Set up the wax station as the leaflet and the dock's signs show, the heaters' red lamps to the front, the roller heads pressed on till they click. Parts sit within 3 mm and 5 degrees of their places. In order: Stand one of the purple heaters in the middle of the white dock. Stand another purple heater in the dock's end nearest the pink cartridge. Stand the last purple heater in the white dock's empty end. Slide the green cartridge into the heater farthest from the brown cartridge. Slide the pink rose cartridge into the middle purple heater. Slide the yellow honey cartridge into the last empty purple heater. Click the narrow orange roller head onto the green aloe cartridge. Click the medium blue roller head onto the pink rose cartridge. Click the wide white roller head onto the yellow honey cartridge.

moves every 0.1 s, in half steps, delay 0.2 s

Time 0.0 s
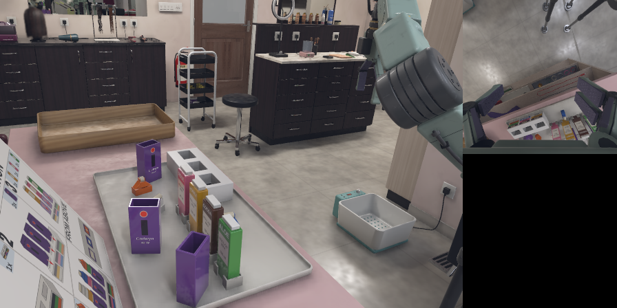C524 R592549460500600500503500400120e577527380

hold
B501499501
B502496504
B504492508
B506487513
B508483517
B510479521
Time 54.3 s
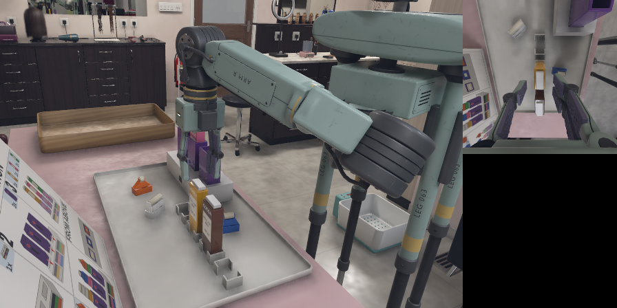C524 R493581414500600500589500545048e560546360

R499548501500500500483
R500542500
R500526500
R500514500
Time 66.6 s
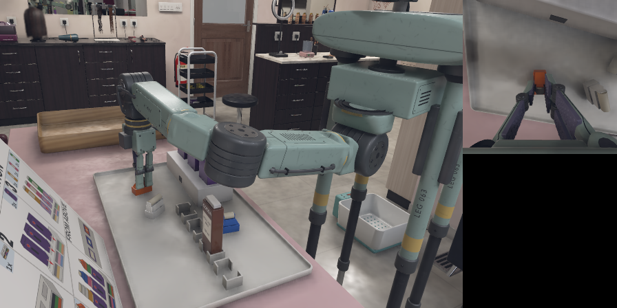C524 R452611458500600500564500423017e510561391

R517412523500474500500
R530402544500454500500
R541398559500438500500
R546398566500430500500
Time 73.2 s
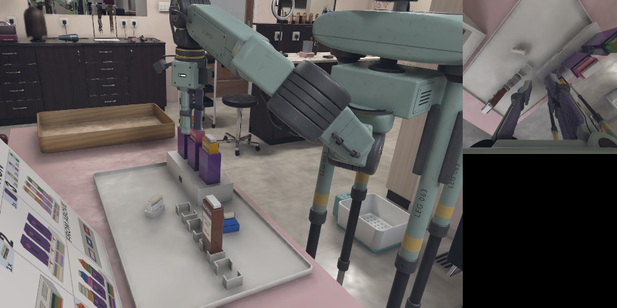C524 R486570445499600500523500597029e538534375

R576594423499450499500
R562576443500460500500
R549558461501470499500
R531540474500482497500
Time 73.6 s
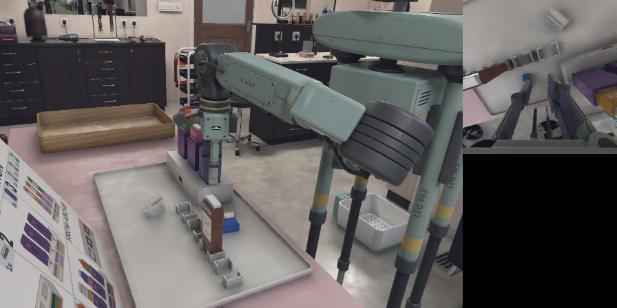C524 R503593424499600500478500598029e568545359

R519526485499490499500
R508512494
R503506497500498500500
R501502499
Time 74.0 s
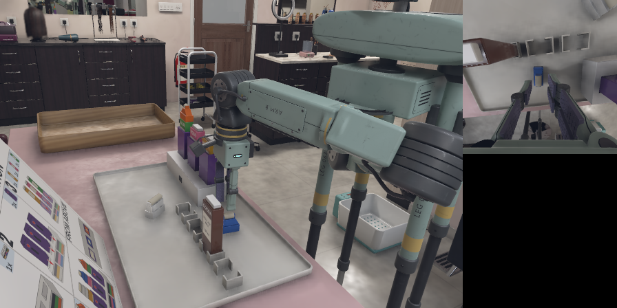C524 R509601419500600500466500594029e574547357

hold
hold
hold
R500508500
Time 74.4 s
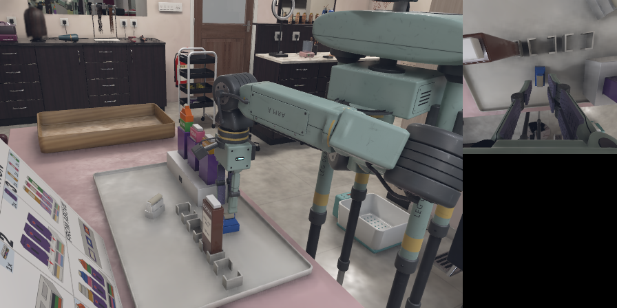C524 R510602419500600500465500594029e575547357

R500518497
R501534499
R500546500500500500496
R500540500
R500524500
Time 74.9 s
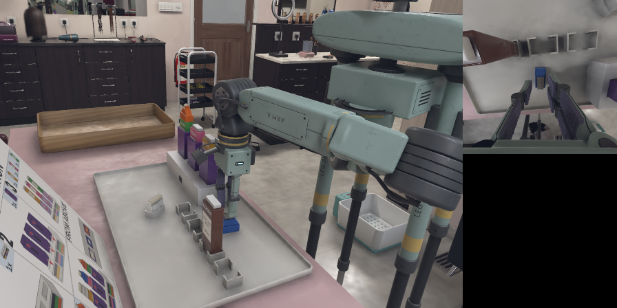C524 R510605419500600500465500594029e575549356

R500510500
hold
hold
R500500500500500500483
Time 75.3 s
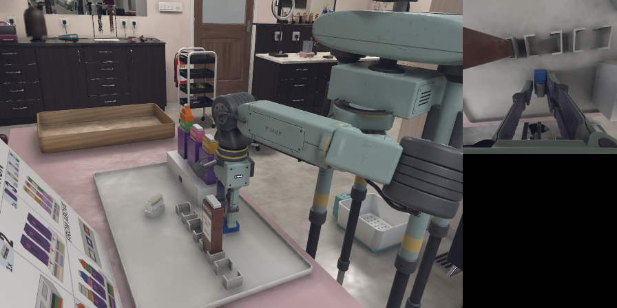C524 R510611419500600500465500594025e574551356

hold
hold
hold
hold
hold
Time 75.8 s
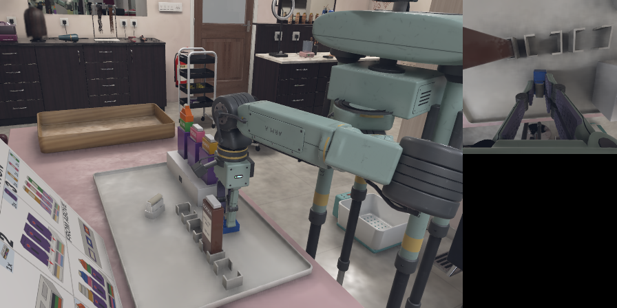C524 R510611419500600500465500594018e574551356

R500498500
R500492500
R500480500
R500454500e502486504
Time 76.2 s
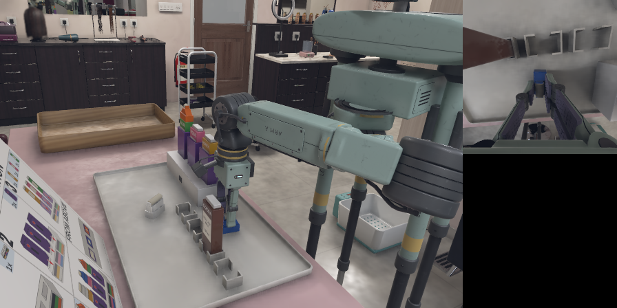C524 R510611419500600500465500594017e574551356

R496430502500502500500e496478507
R482414514500514500500
R465410530499528499500
R444406552499546499500
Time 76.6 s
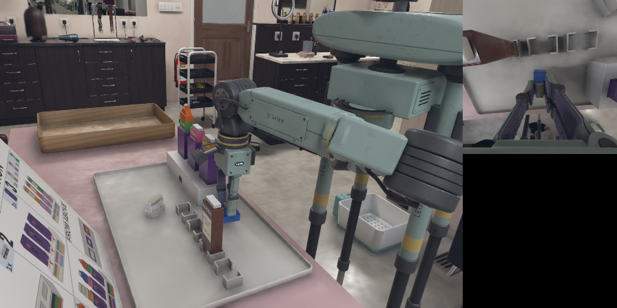C524 R509600419499600500467500594017e573546357

R433404571500562500500
R435406584500568500500
R442408588500570500500
R452420594500572500500
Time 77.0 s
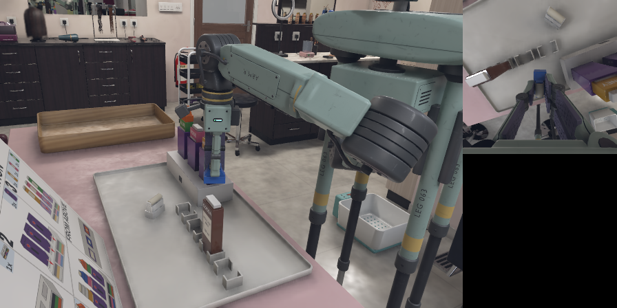C524 R499582429500600500497500600017e558540363

R459438598501572501500e400486571
R472464602501570501500e408498571
R482486603500570500500
R492498598499564501500
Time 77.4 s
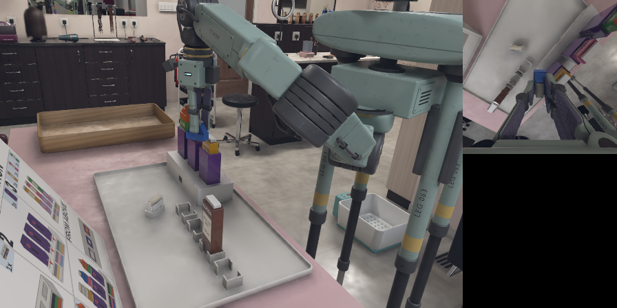C524 R487564451500600500552500585017e531534381

R499502591501556501500
R504504566501542501500
R503504544501528501500
R503506524501514501500
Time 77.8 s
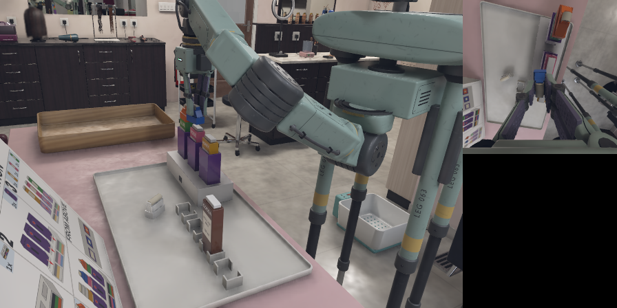C524 R486563471500600500584500554017e518535394

R502508513501506499500
R502508504
R500506500500500500500
hold
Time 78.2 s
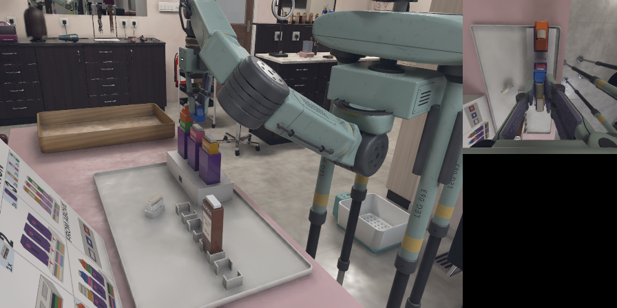C524 R487565476500600500589500546017e516536396

hold
hold
R500508497
R500514497500502500500
R500518497
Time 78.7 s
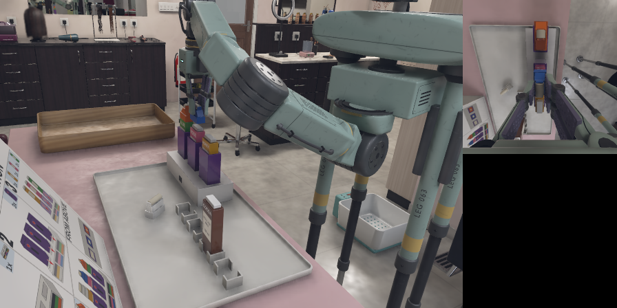C524 R487565476500600500589500546017e516536396

R500516500
R500514500
R500512500
R500508500
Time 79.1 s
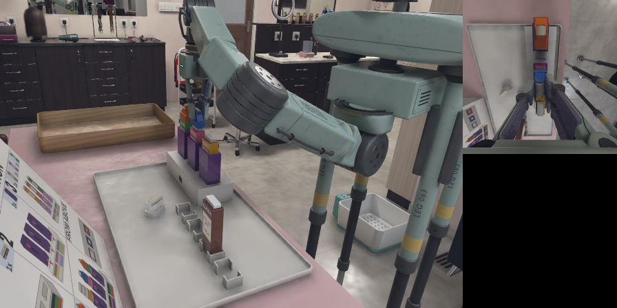C524 R487569475500600500589500545017e516538395

hold
hold
hold
R500510500
R500520500
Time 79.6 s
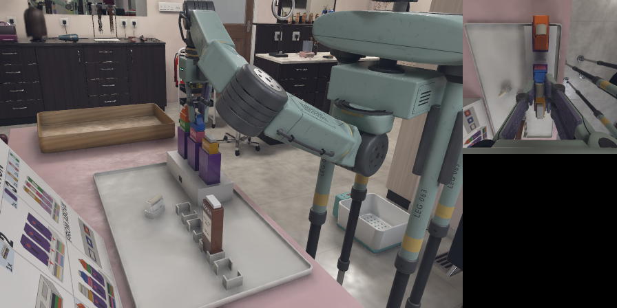C524 R487570475500600500589500545017e516538395

R500522500
R499528499
hold
hold
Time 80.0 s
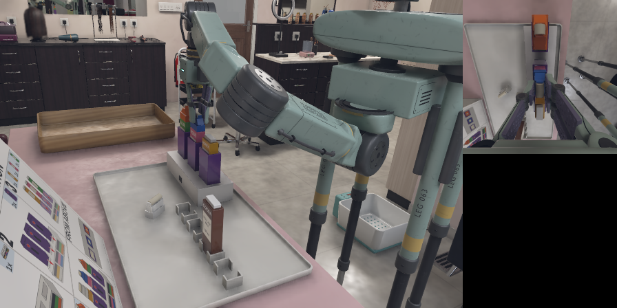C524 R487571476499600500589501545018e516539394

R499524499
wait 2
R497514500
R497504500499500499515
R499502499
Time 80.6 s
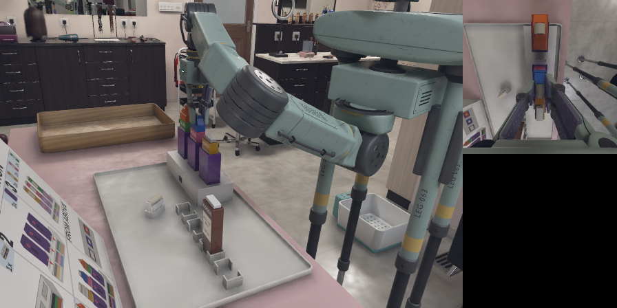C524 R487572476499600501589500545017e516539394

hold
hold
hold
hold
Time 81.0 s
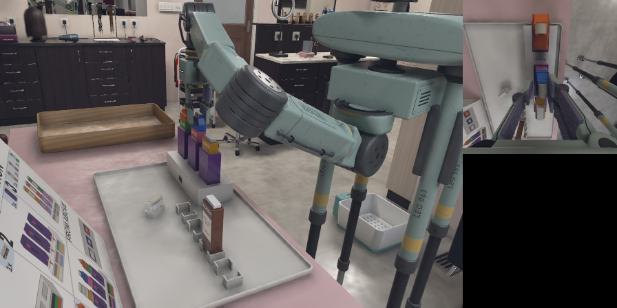C524 R487571475500600500589500545030e516539395

R500502500
R500494500
R500480500
R500456500
R500442500
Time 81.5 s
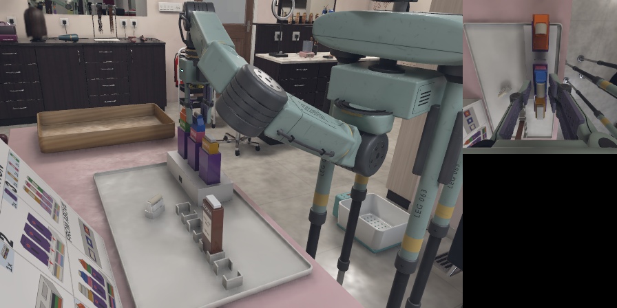C524 R487571475500600500589500545032e516538395

R499450499
R495470490500506500510
R483488465500520500500
R469502439500536500500
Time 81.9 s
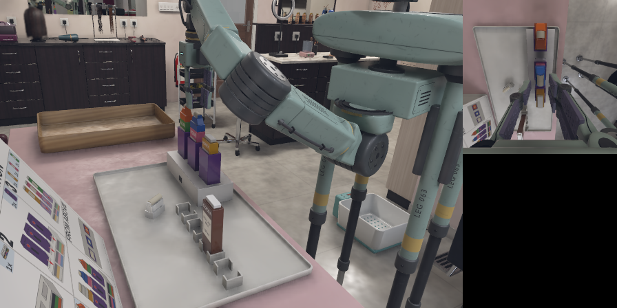C524 R487560475500600500590500544032e517534397

R456520414500552500500e518532451
R447540398500562500500e537522439
R445566391500566500500e549518434
R447586395500564500500e540536439
